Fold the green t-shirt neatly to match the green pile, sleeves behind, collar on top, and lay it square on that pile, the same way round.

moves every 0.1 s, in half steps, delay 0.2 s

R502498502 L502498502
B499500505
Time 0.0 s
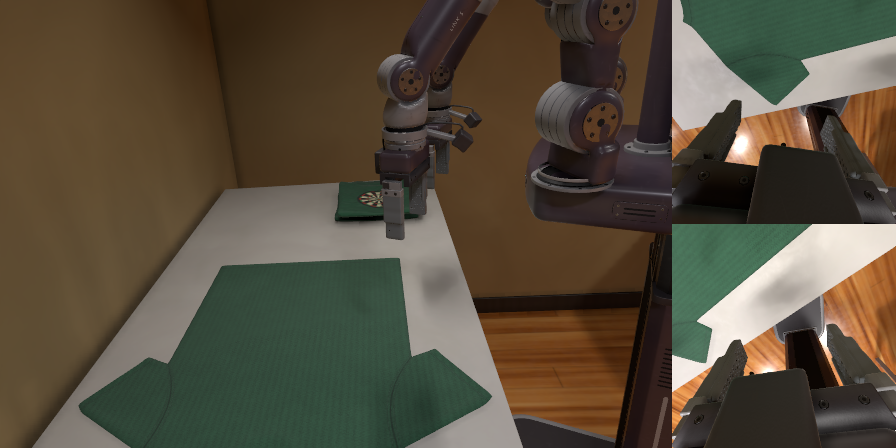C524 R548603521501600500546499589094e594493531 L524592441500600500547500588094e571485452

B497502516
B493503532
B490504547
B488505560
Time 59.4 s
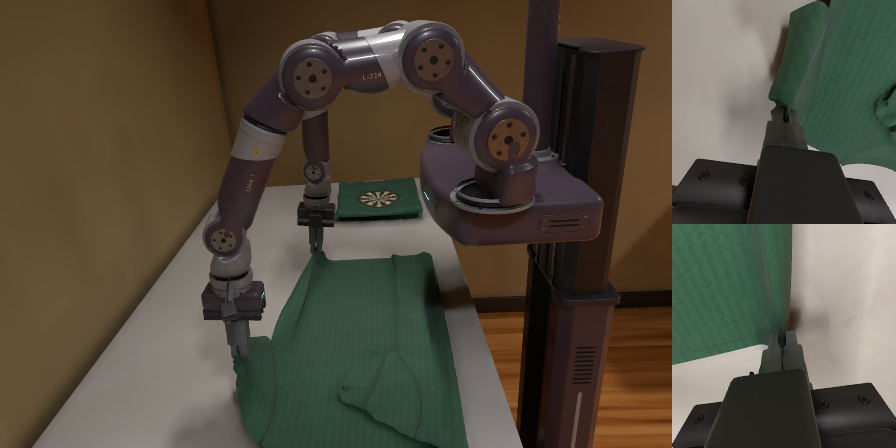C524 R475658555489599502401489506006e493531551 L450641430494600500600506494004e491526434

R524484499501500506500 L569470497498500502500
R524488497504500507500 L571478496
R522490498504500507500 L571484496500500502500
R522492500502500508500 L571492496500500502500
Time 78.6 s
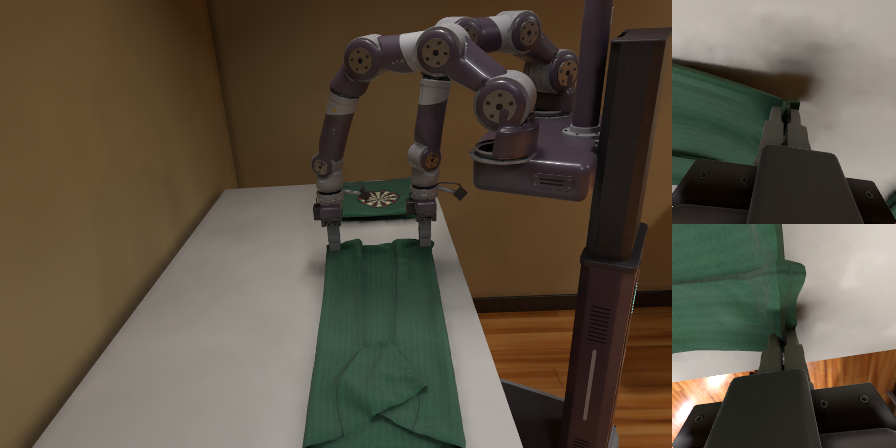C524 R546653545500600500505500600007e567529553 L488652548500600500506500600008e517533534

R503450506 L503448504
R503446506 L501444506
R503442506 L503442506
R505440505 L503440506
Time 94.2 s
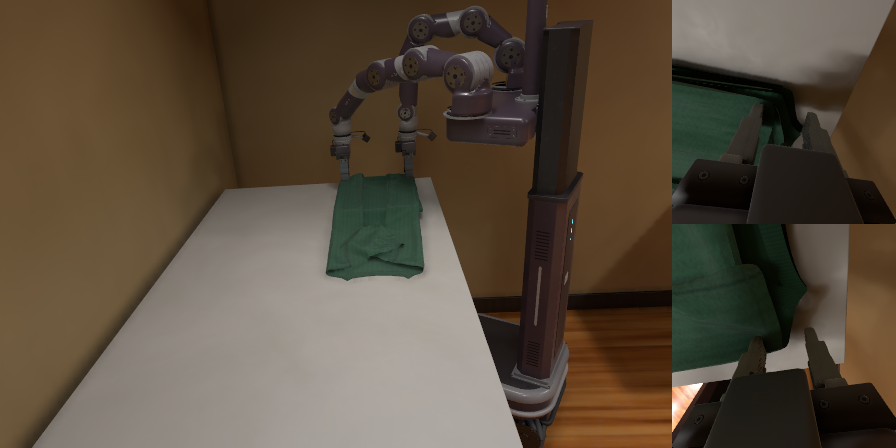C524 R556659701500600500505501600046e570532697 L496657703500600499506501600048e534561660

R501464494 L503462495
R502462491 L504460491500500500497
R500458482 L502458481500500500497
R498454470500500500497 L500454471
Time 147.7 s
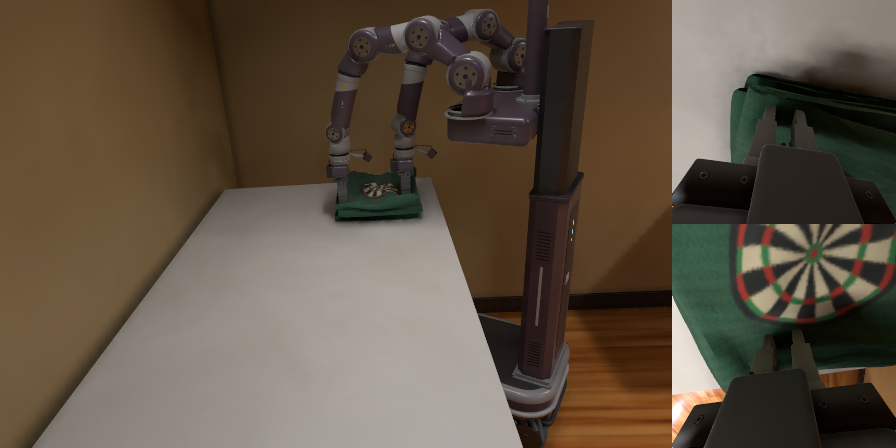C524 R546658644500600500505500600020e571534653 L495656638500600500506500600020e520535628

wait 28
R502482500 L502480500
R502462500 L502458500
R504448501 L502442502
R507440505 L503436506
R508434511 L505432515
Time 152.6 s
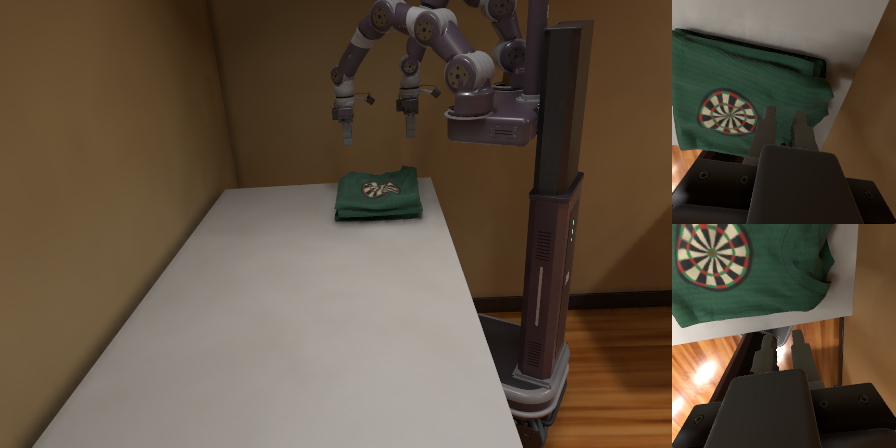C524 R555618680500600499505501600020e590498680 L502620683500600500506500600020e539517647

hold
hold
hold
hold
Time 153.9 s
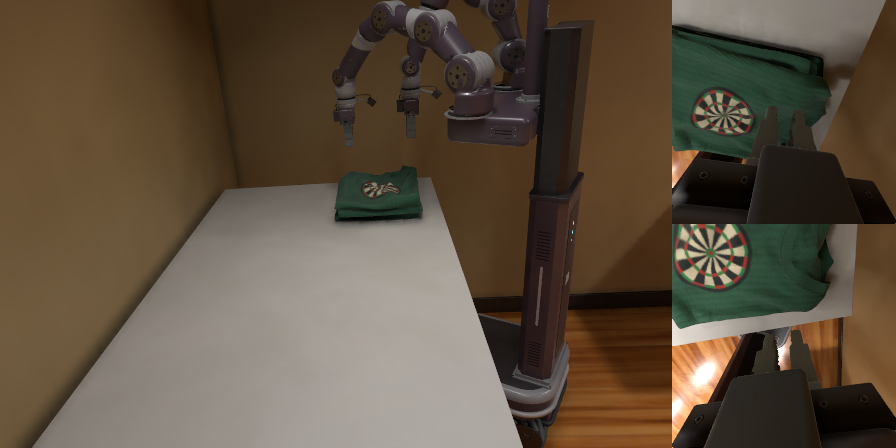C524 R556618680500600500505500600017e590499679 L503623686501600500506500600017e539520649

R502512467500500500496 L531550531500500502496
R504512469 L530548529
R504512471 L528544527
R503510473 L523540524
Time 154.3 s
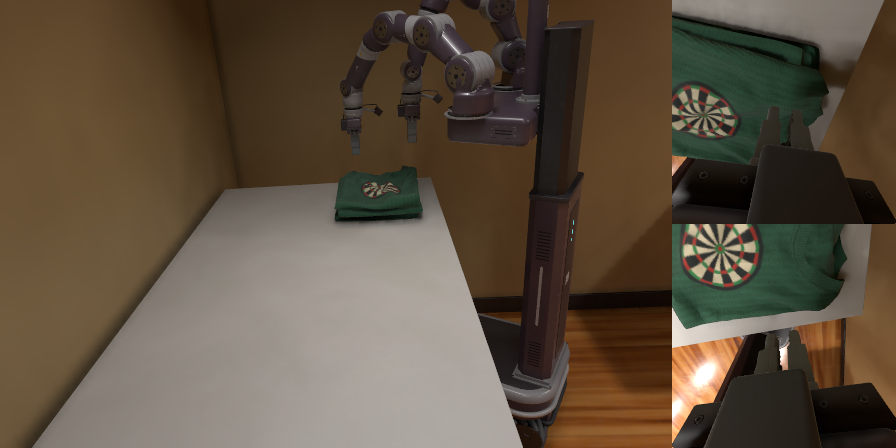C524 R556621674500600500505500600013e588501675 L509633692500600499506501600013e541527655

R502508479 L518532521
R502504487 L512518510
hold
hold
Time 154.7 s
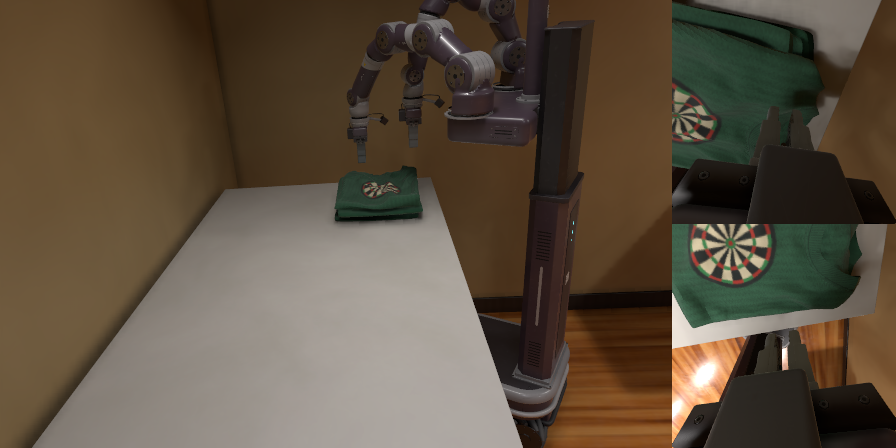C524 R556624669500600500506500600013e587502672 L513642697500600499506501600013e542535659

L502498500
hold
Re500500500 Le495496505
hold
hold
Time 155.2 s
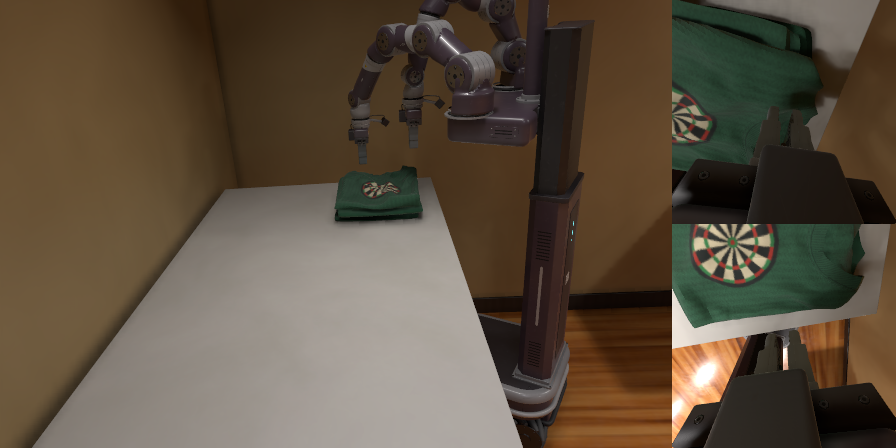C524 R556624668500600500505500600013e587503672 L514643698500600500506500600013e542535660

L502510500
R502498498 L504520499
L506530497
L506532497
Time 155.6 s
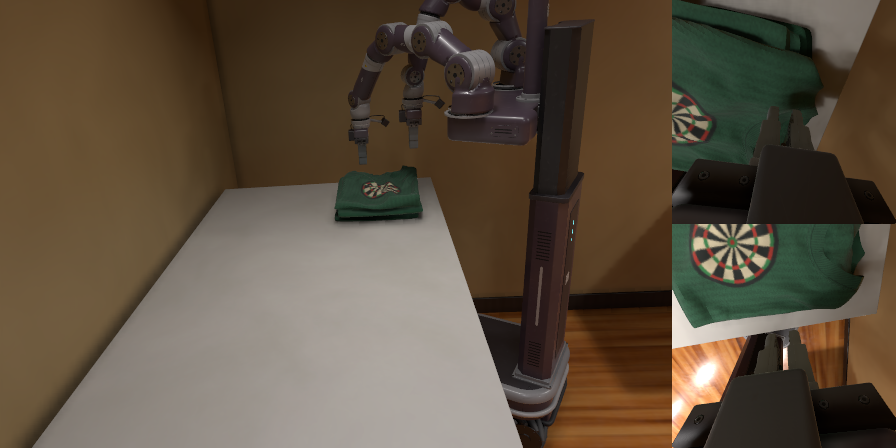C524 R556624668500600500505500600013e587503672 L514644698500600500506500600013e542535660

L504522497
hold
hold
hold
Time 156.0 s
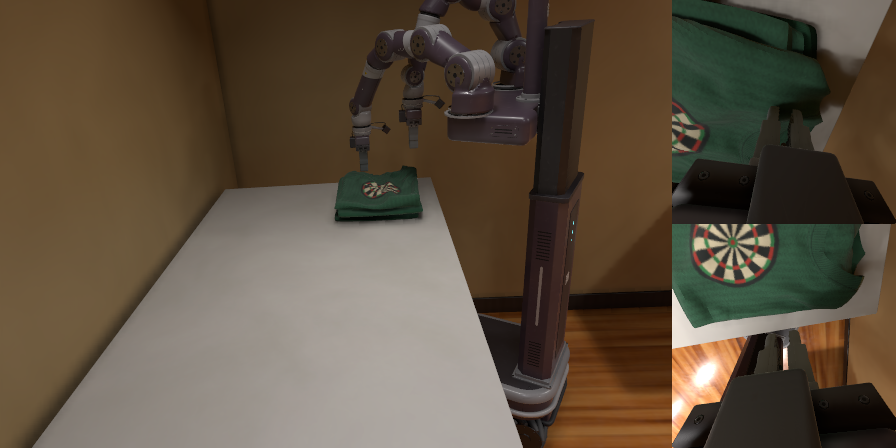C524 R556624668500600500506500600013e587503672 L514649698500600500506500600013e541540661

hold
L496494501
L492490500
L487486498
L487484498
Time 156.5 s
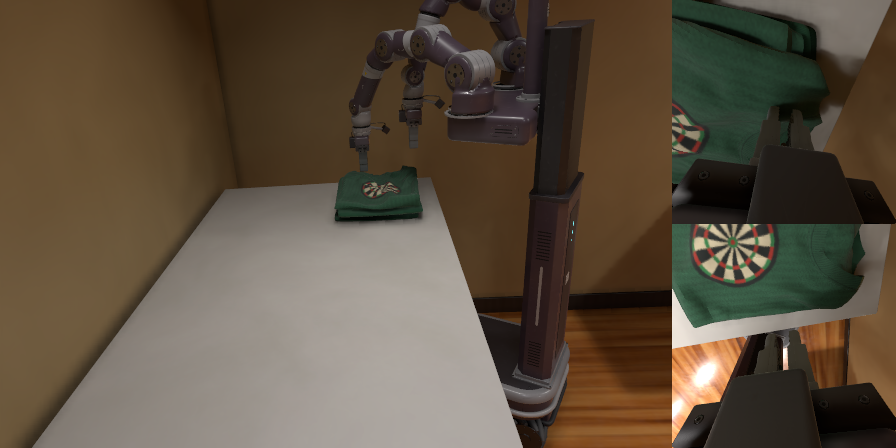C524 R556624668500600500506500600013e587503672 L514649698500600500506500600013e541540661

L485482497
L485484497
L484484499
L485484499
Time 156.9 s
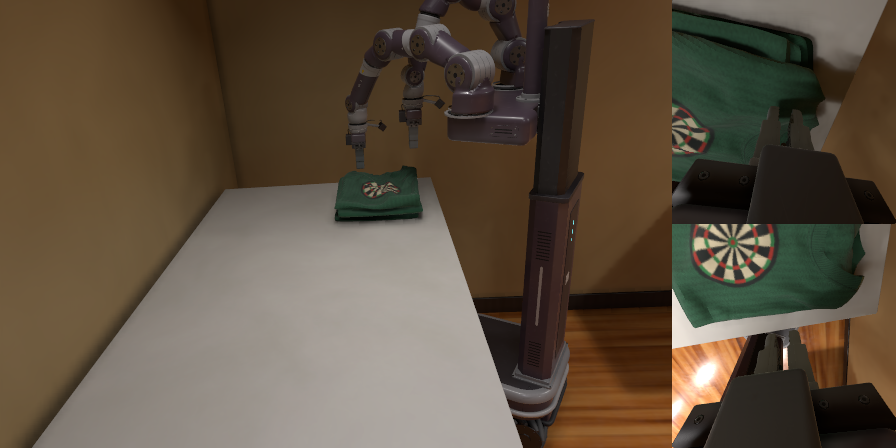C524 R556624668500600500506500600013e587503672 L511646697500600500506500600013e540538660

L487486498
L489488498
hold
hold
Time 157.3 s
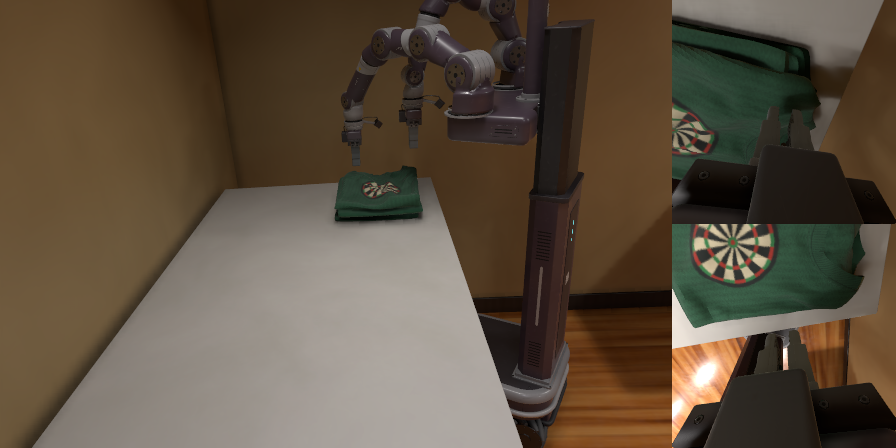C524 R556624668500600500506500600013e587503672 L508644697500600500506500600013e539538659

hold
R503500516500500500515 L506500501
R507504533500500500531 L512504500
R510506549 L516506501
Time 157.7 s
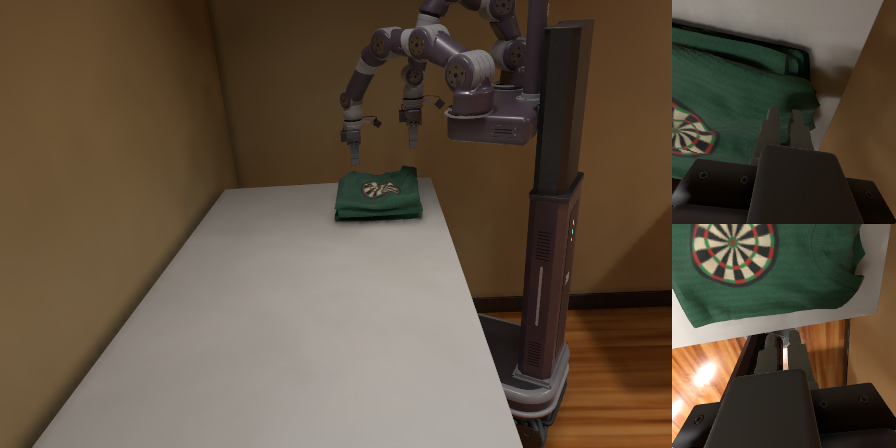C524 R556624668500600500506500600013e587503672 L507643697500600500506500600013e538537659

R511506557500502500517 L516506501
R510506563 L518508500
R511506565502500500516 L520510500
R510508563 L520508500
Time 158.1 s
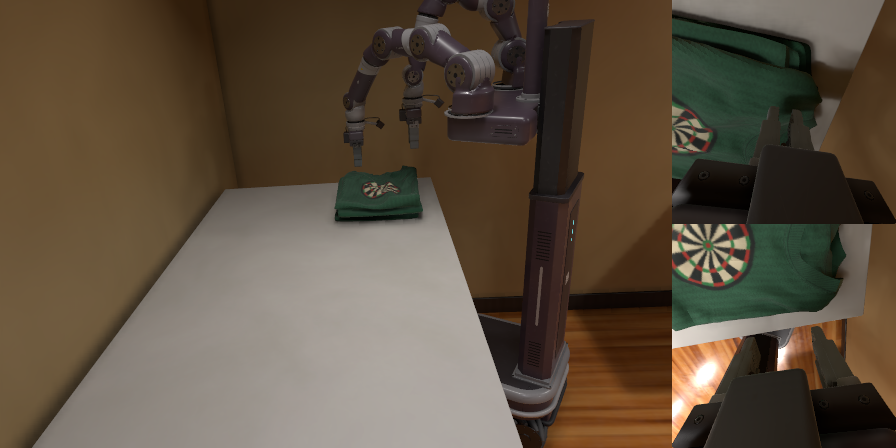C524 R557625679500600499506501600061e586503678 L510645698500600500506500600013e539537660

R510508559502500500517 L518506500502498500500
R510506551 L514506499
R508504541 L512506500
R505502524 L508512498
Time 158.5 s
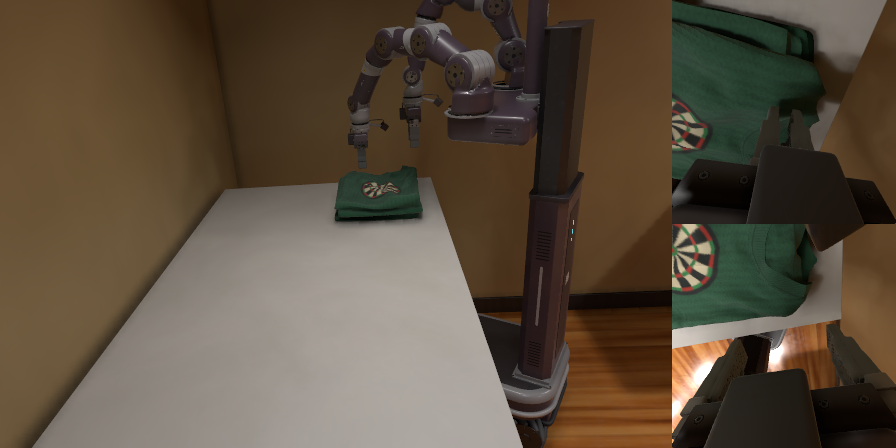C524 R559627692500600499506501600094e586504686 L513647698500600500505500600013e541538661

L504520499
R502498500 L502528498
L502532498
L502528498
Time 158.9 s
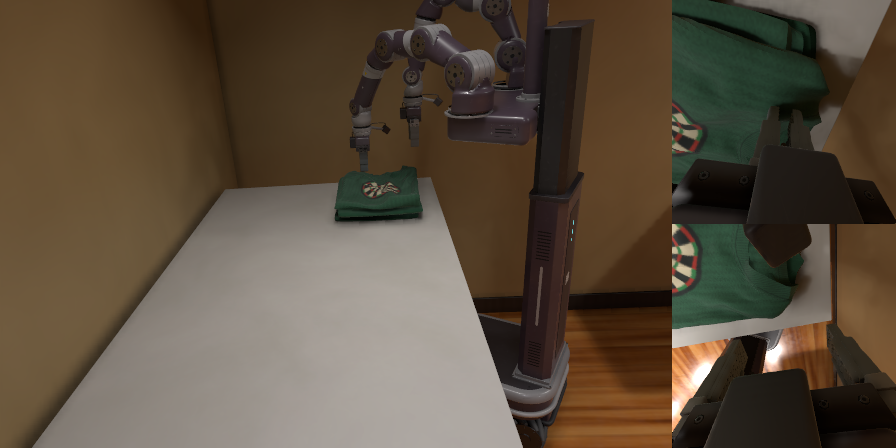C524 R560628696500600500506500600094e586505690 L515650698500600500505500600013e541540661

L502522500500500500497
L502514500
L502504500500500500494
L502500498
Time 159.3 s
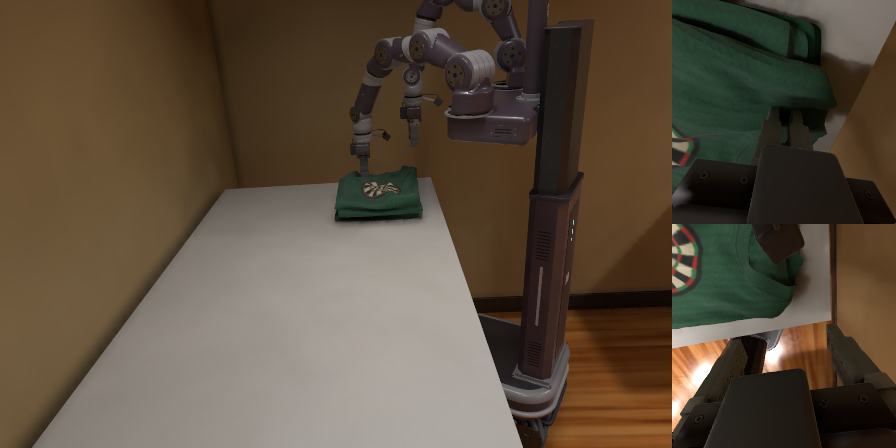C524 R560628696500600500506500600094e586505690 L515656698500600500505500600012e541545662

L502500498500500500509
hold
hold
hold
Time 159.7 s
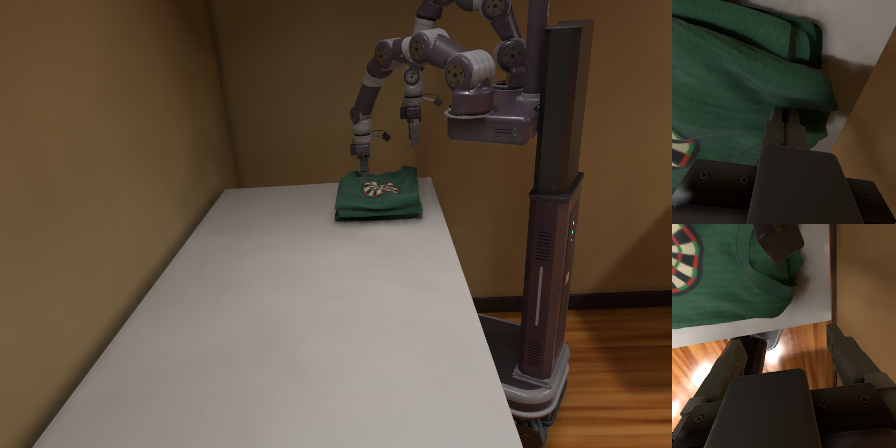C524 R560628696500600500506500600094e586505690 L515656698500600500505500600006e541546662

hold
hold
R499498496
hold
R502498498
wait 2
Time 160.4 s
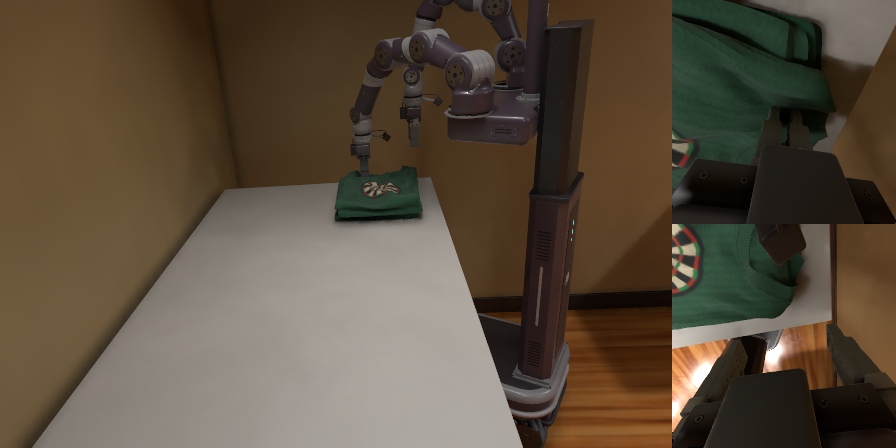C524 R560628696500600500506500600094e586505690 L515657698500600500505500600012e541546662

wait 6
L498498498
L491498498
L487500496
L487500496
L485500497
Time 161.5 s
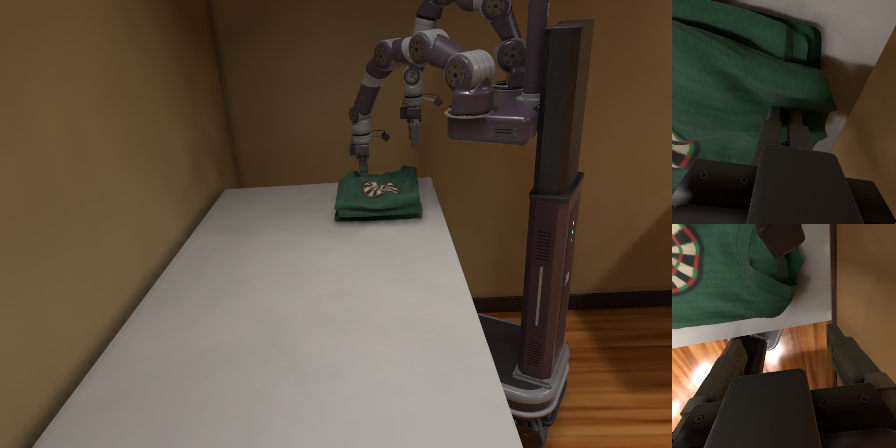C524 R560627696500600500506500600094e586505690 L513656698500600500505500600012e540546662

L483500497
L483500497
L485500495
L485500497
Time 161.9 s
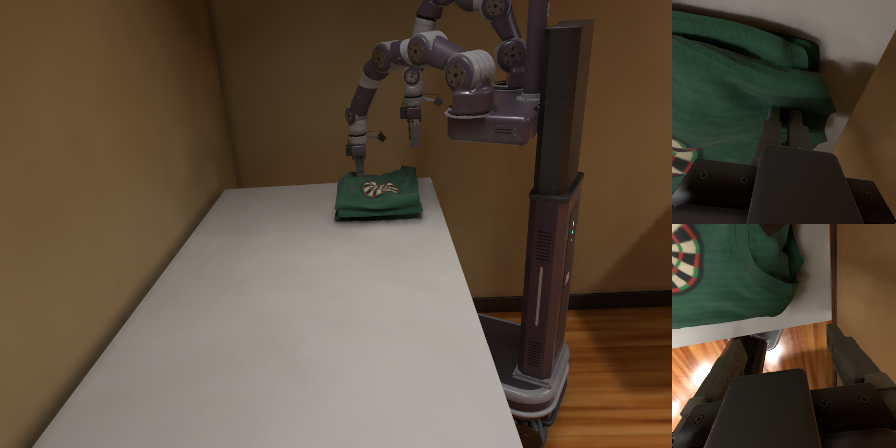C524 R560627696500600500506500600094e586505690 L510657697501600500505500600012e539547661

L483500497
L485500497
L489500496
hold
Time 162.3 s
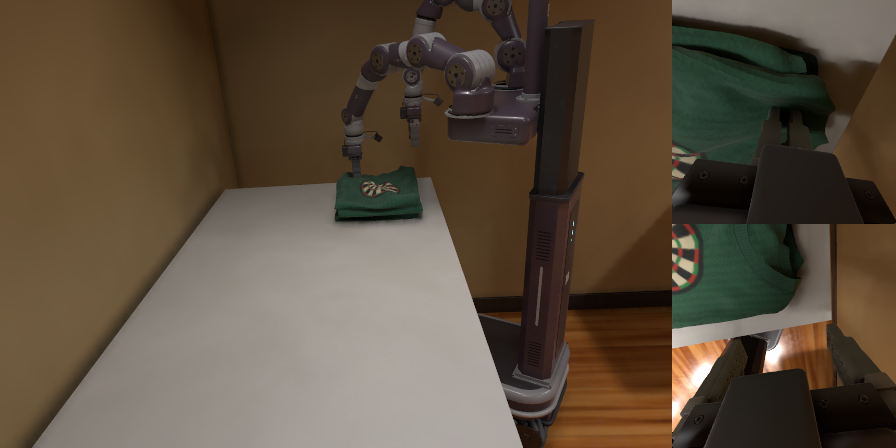C524 R560627696500600500506500600094e586505690 L507657697501600500505500600012e537549660

hold
hold
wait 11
R495510497500500500484
R487522494500500500468
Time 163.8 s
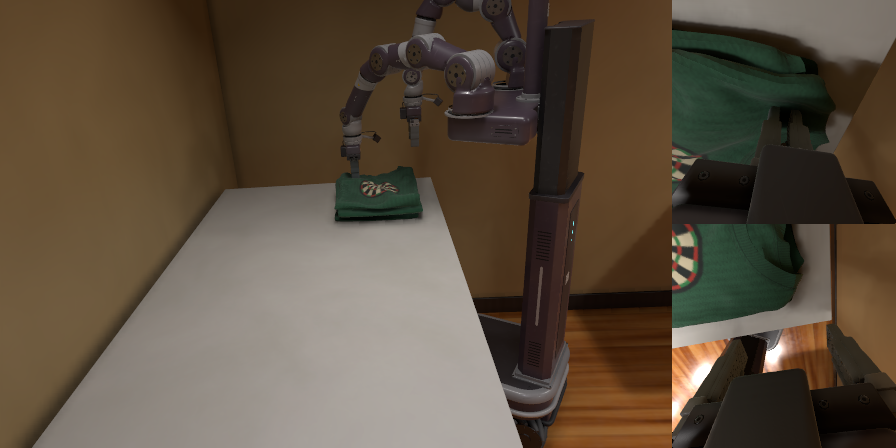C524 R560627696500600500506500600094e586505690 L506657697501600500505500600012e536549660

R482532493
R480538494500500500483
R478542494
R476544492500500502484
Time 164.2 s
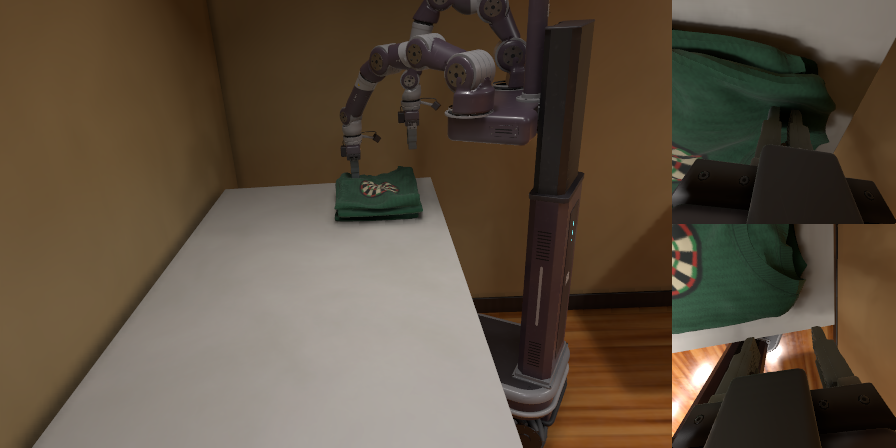C524 R558632695501600500506500600062e583508690 L506657697501600500505500600012e536549660

R478542492
R478540494500500502484
R481534496
R485528495
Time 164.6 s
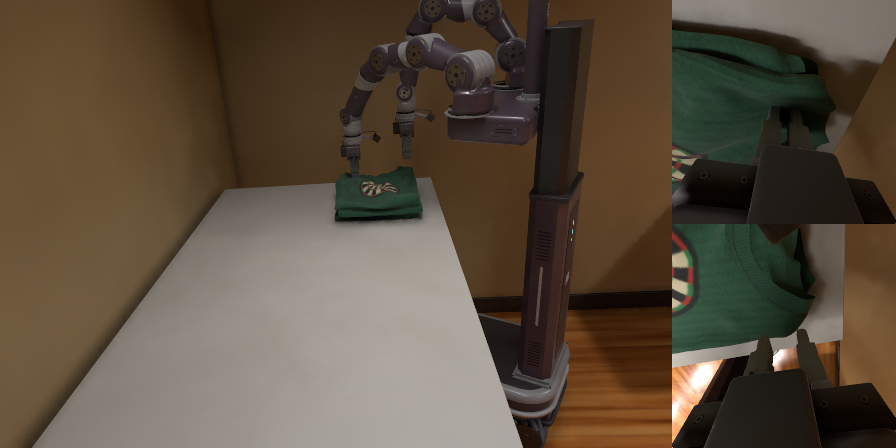C524 R553641694500600500506500600030e577517690 L506657697501600500505500600012e536549660

R491526496
R498528498500500500500
R500532500
R500536500
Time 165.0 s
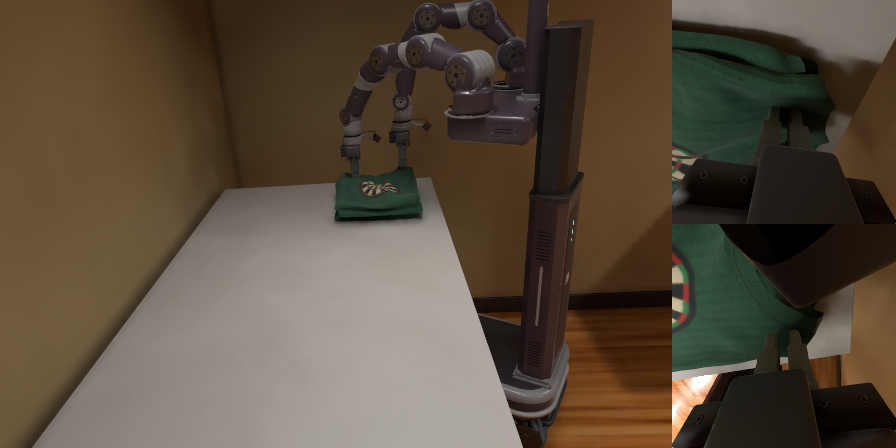C524 R550648694500600500506500600014e573524689 L506657697501600500505500600012e536549660

R498534498
R500528498
R502516498
hold
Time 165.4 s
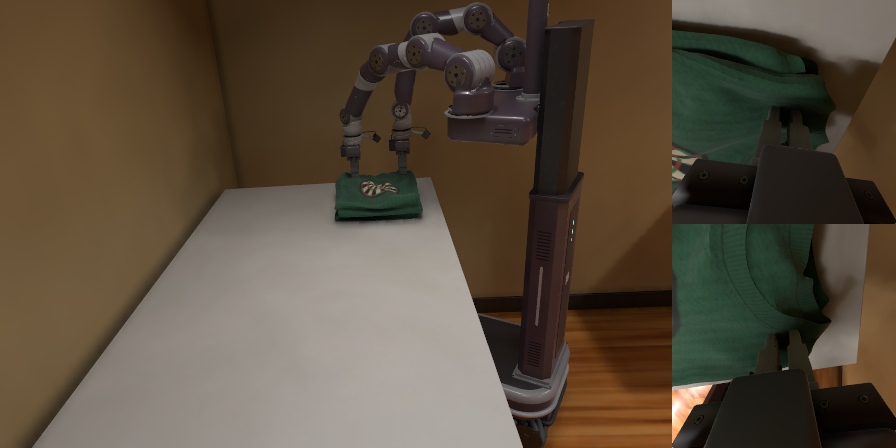C524 R549656694500600500506500600014e570531690 L506657697501600500505500600012e536549660

hold
R506502499
R510502500
R514502499
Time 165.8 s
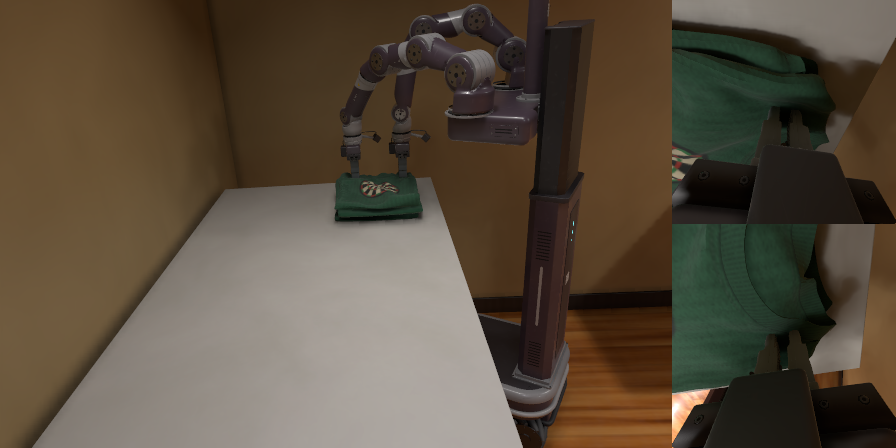C524 R549658694500600500506500600013e569532690 L506657697501600500505500600012e536549660

R518502498
R520502500
R520502500
R518502500
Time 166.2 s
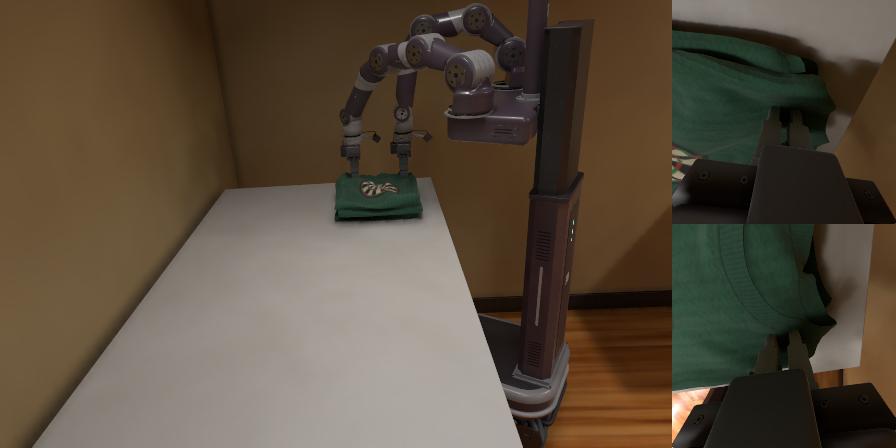C524 R551658694500600500506500600013e570532690 L506657697501600500505500600012e536549660

R516502499
hold
hold
hold
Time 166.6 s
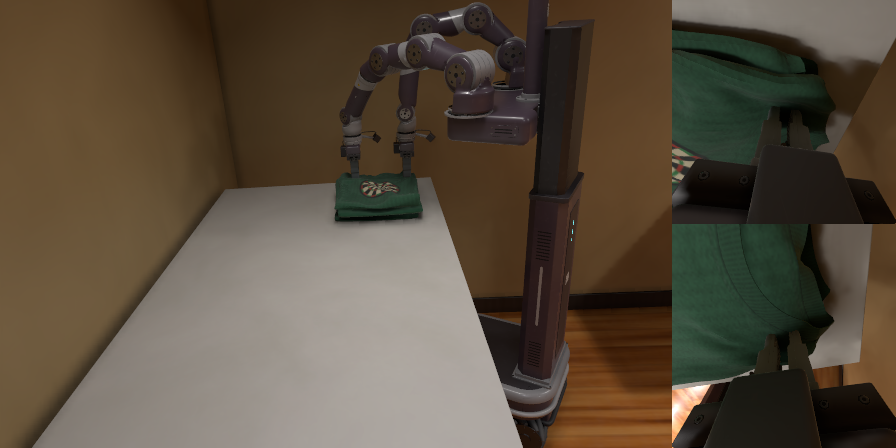C524 R553658694499600500506500600013e571531691 L506657697501600500505500600012e536549660

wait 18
R508486498 L500484500
R506468499 L502468500
R504454499 L502454498
R504446497500500500520 L502446498
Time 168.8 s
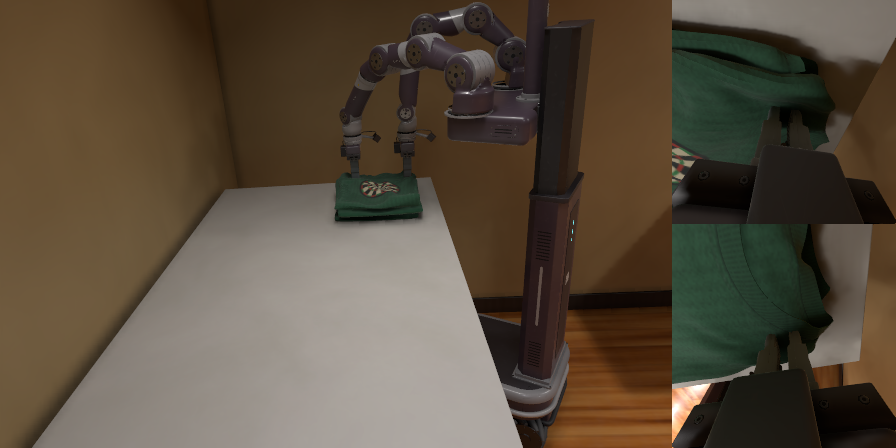C524 R554657694500600500506500600013e571530691 L506656697501600500505500600012e536548660

R503438493 L499438494
R504434489500500500530 L498434490
R505432485 L495432483
R506430480500500498520 L491434475
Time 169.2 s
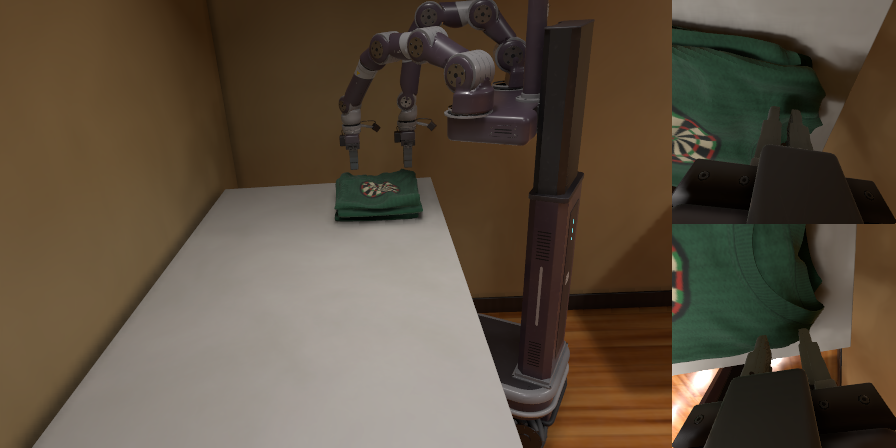C524 R554648694500600500506500600034e575521690 L506647697500600500505500600012e537539658

R507432474 L490438467
R508438466500500498519 L488444462500500500500
R506444460 L487450456
R508448458 L486458452
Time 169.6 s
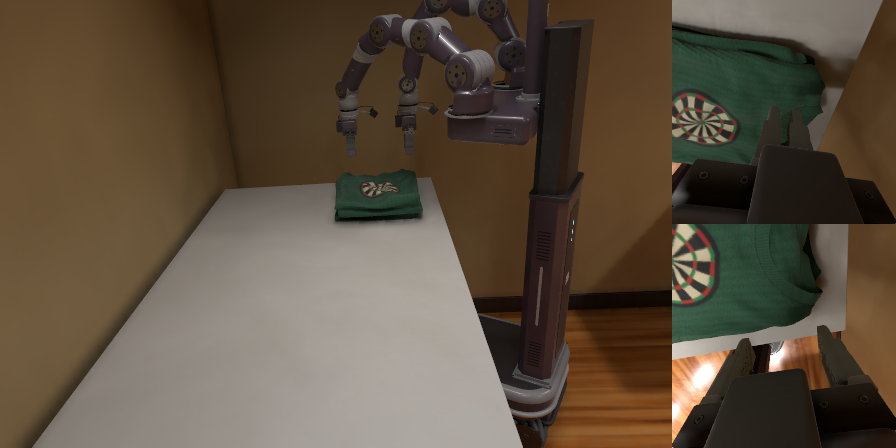C524 R555632690500600500506500600074e582509686 L504632692500600500505500600012e538527654

R508454458 L486466452
R506460460 L488472451
R505466464 L490476457
R504472469 L493480465
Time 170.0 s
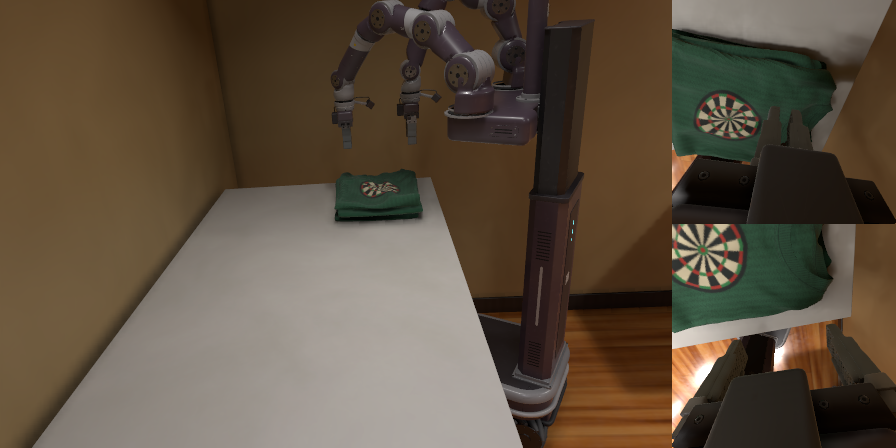C524 R556621682500600500506500600093e589500680 L501623683500600501505499600012e537518647

R504484481 L496488480
hold
L502498500
hold
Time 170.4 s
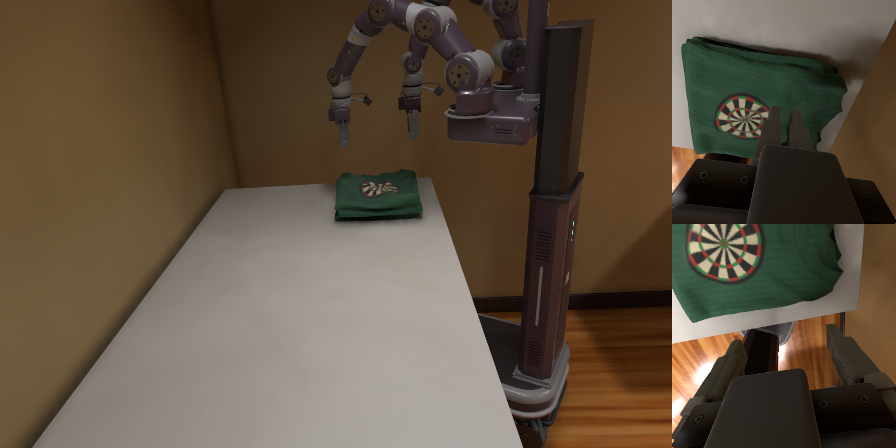C524 R557615675501600500506500600093e592496676 L499619675500600501505499600012e537513642

L502498500
hold
hold
hold
hold
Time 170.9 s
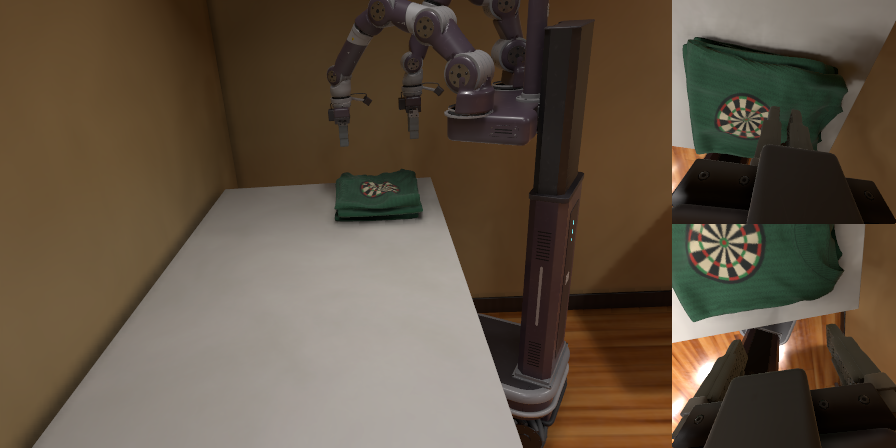C524 R557615675501600500506500600093e592497676 L499619675500600500505500600012e537513642

R500506488500500502487 L504504487
R495512474500500502473 L505510473
R493516463500500500500 L506514460
R490520457500500500487 L507516454
R487522454 L506518450
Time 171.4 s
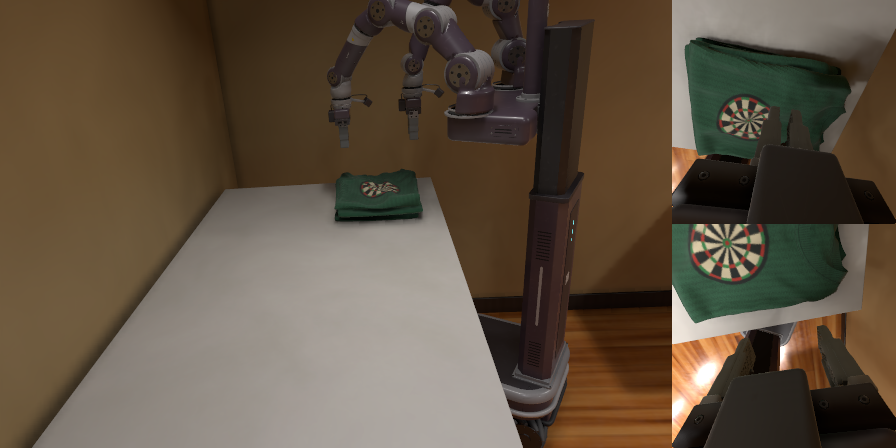C524 R556616673500600500506500600066e591498675 L499620672500600500505500600012e536513641

R488524451498500500486 L508520447
R488524451 L508518447
R488524451498500500486 L508520447
R488522451 L506518450
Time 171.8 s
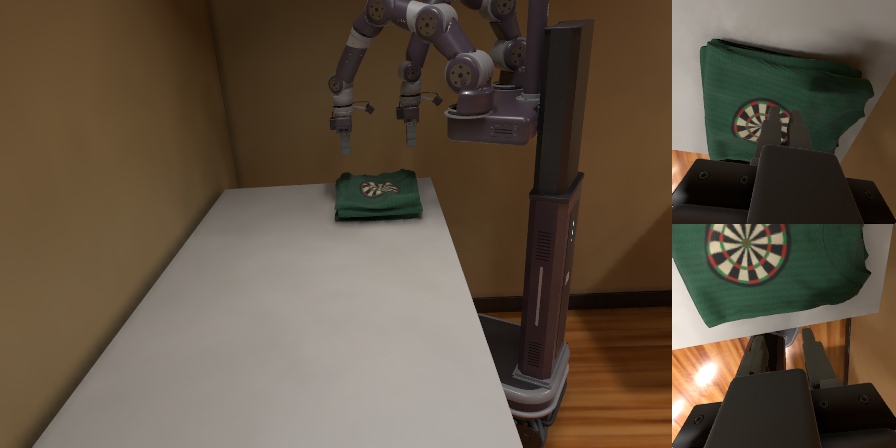C524 R553621663501600500506500600039e587502669 L500624662500600501505499600012e535512637

R489520455500500500487 L507518454
R491518463 L506514460
R494514471 L506512466
R498508482 L505504483
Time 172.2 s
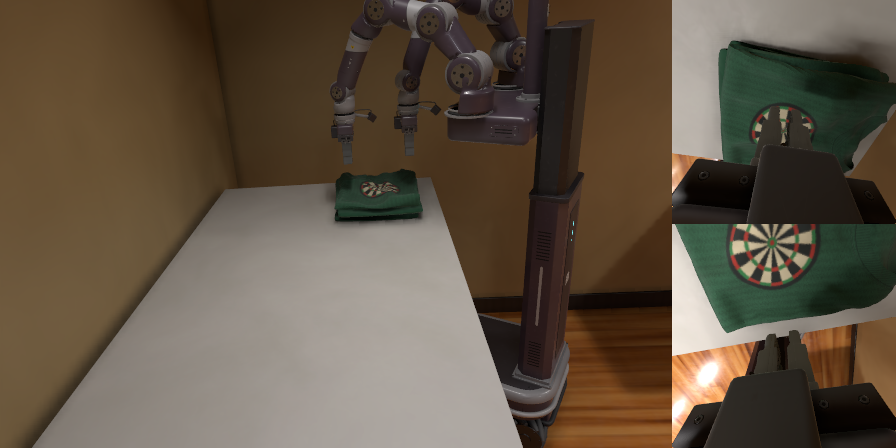C524 R550626653501600500506500600012e583507663 L501628652500600501505499600012e533512632

L503500495
hold
hold
R502498502
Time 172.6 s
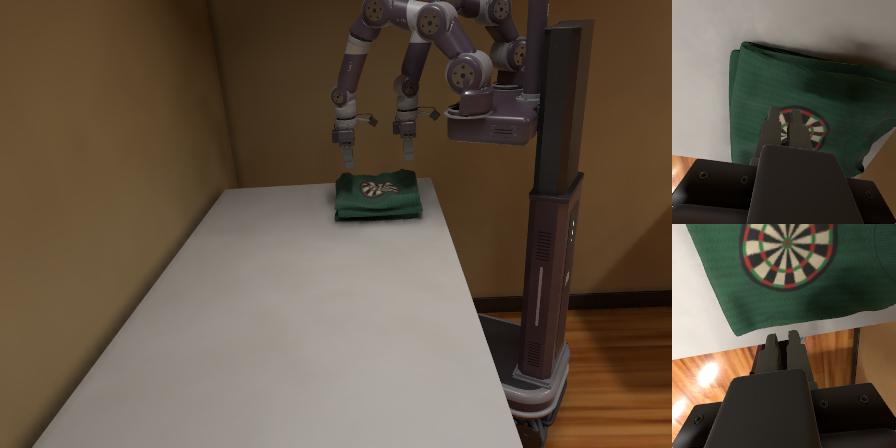C524 R549629649501600500506500600012e582510660 L501630647500600501505499600012e532513630

hold
R502498502
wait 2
R502498502
hold
